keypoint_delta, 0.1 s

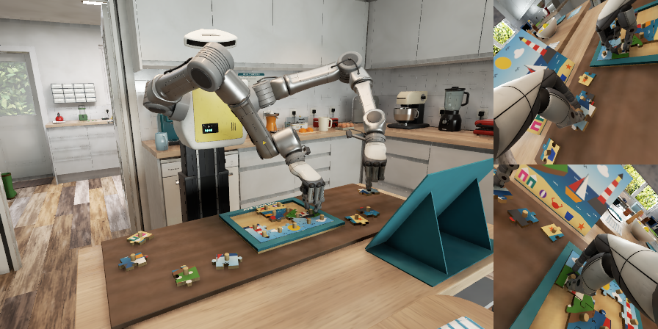R 199 362 876, -1 100 -2, 52 -1 -85, 10, tips 15 31 135, 16 68 136, 7 47 75, -10 44 68. L 410 321 953, 0 100 0, 27 0 96, 0, tips 16 -37 135, 17 -61 136, 7 -47 73, -11 -45 65. Base. Camera 412, -1 24 97, 100 3 0

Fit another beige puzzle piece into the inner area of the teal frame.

R498489498496499504502499496t500499500i500501500m499500504r500500502 L443496476500500493495500504t501493498i501508498m500500500r500500500 B500500500
